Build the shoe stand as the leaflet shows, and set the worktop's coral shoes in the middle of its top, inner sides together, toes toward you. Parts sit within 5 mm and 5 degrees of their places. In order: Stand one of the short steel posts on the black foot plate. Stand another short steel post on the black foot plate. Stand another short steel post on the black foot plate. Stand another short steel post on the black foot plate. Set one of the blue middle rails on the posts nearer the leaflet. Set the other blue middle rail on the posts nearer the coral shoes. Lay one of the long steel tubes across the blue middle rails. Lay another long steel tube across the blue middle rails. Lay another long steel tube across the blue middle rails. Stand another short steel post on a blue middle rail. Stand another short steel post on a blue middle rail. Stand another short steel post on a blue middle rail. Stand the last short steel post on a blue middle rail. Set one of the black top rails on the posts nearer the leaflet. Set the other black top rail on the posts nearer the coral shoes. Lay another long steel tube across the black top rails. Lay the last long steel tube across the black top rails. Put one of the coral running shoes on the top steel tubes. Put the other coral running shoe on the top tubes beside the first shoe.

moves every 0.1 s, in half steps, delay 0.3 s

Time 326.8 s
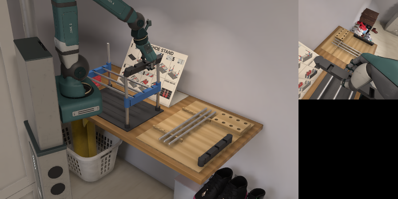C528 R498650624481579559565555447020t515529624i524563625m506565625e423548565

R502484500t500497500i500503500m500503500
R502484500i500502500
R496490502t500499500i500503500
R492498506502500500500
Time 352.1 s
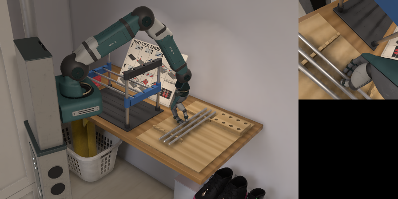C528 R546719607545580460440560553019t515530625i524564626m506564626e494589596

hold
Rt500506500i500494500m500496500
hold
Rt500506500i500494500m500496500
Rt500506499i500494499m500495500
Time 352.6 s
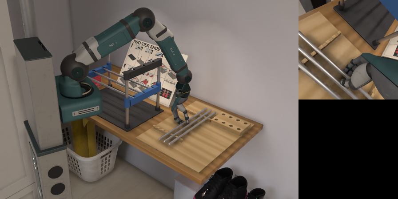C528 R547720607545580460440560553018t515530625i524563626m506562625e495590595

Rt500504499i500497499m500499500
Rt500508497i499496498m500497498
Rt501512496i498494498m500496497
Rt501512496
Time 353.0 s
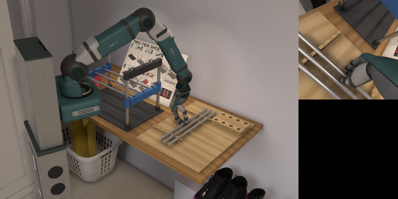C528 R547720607545580460440560553008t515535625i524558626m506558626e495590595

R500490500i499493498m500494498
R500476500
R500456500
R500436500
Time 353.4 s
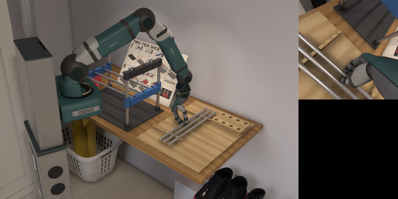C528 R547720607545580460440560553007t515536624i524558626m507559625e495590595

R498420500500500500500
R500408500
R500402500
R500402498
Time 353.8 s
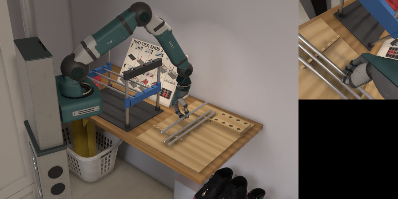C528 R547709607545580460440560553007t515536624i524558626m507558625e491584594

R500400500
R500400500
R502400500
R502402500
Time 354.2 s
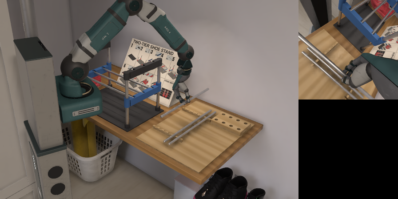C528 R547688607545580460440560553007t515536624i524558626m507558625e482572590

R500402500
R496400502500502500500
R486406505500510500500
R469414512500522500500
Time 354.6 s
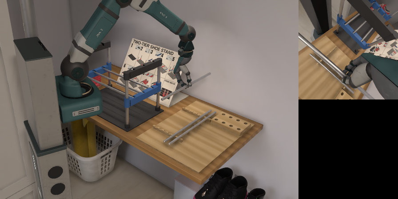C528 R547666607545580460440560553007t515536624i524558626m507558625e472564586

R457436518500530502500
R451464522500534502500
R449486521500536500500
R447496521500536500500t502511497m499494497
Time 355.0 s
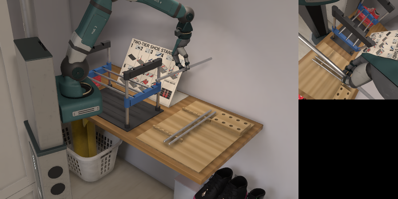C528 R542646608541580456447560559007t515536624i524558626m507558625e463558583

R447498521500536500500
R447498523500536500500
R447498521500536502500
R447498521500534502500
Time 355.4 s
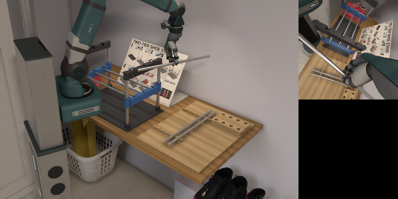C528 R530643613528580447464560571007t515536624i524558626m507558625e456554583

R447498521500534500500
R447498519500536500500
R443498521500536500500
R439498523500536500500
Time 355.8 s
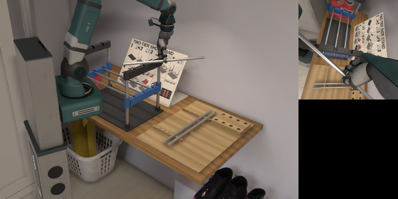C528 R517642618512580441484560578007t516536625i524558626m506558625e450552582

R431498524500536500500
R420498528500536500500
R412500532500536500500
R406502533500534502500
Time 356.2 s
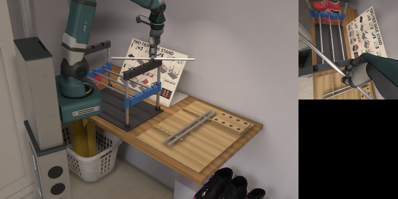C528 R504642622496580440506560580007t516536625i524558626m506558625e443550580

R404502535500532502500
R404500535500532500500
R402500535500532500500
R402500533500532500500
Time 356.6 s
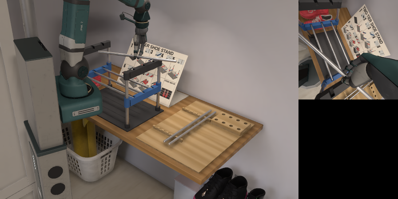C528 R483642630480580443526560575007t516536625i524558626m506558625e435548576

R406502531500532500500
R416504530500528500500
R437512523500522500500
R461520514500514500500
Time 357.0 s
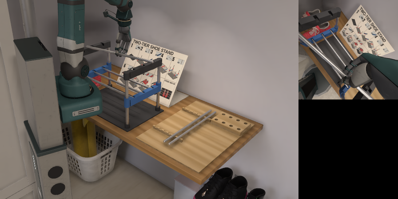C528 R462642637467580450544560567007t516536625i524558626m506558625e429548572

R482520507
R496510504500502500500
hold
hold
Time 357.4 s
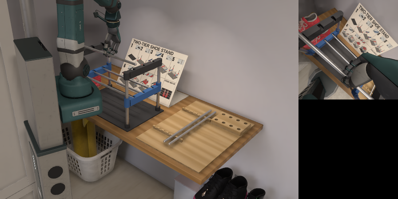C528 R449646642461580455552560560007t516536625i524558626m506558625e428548571

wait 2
R500504500500502500500
R500508500
R500512500
R500514500
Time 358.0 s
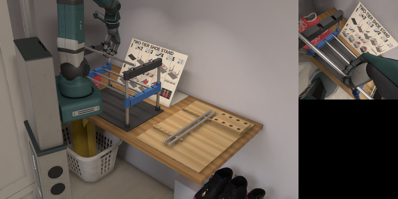C528 R449646642460580455553560560007t516536625i524558626m506558625e428548572

R500514500
R500514500
R500514500
R500514500
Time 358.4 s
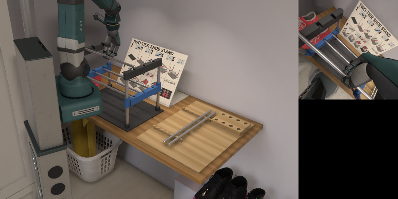C528 R449649642460580455553560559007t516536625i524558626m506558625e429548573

R500512500
R500510500
R500506500
hold
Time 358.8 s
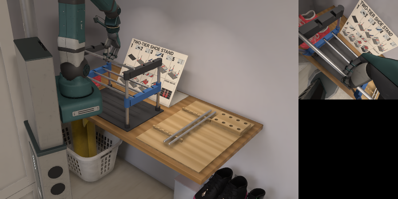C528 R449652642460580455553560559007t516536625i524558626m506558625e429548575

hold
Rt502509497i499494498m500496498
Rt501503499i500498499m500499499
Rt500499500i500501500m500501500
Rt500497500i500503500m500503500
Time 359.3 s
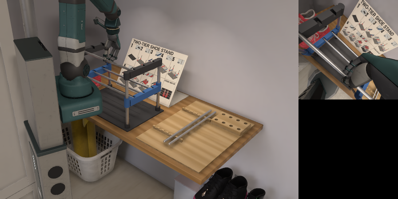C528 R449654642460580455553560559007t516536625i524558626m506558625e430548576

Rt500495500i500505500m500505500
Rt500494500i499506500m500506500
Rt499497500i499504500m500503500
hold
